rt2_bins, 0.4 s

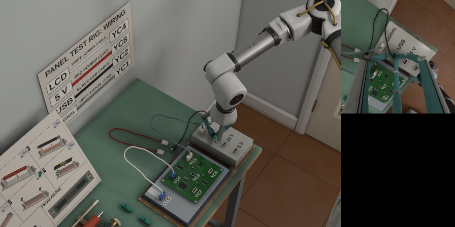R 464 -236 75, 11 -13 -99, -99 10 -12, 10, tips 0 -22 202, 4 -5 197, -4 -5 196. Base. Camera 142 731 1437, 29 -56 -78, -89 -46 0

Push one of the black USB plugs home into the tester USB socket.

0 128 128 129 128 128 128 220 128 123 130 132 140 133 124 140 133 128 128 128
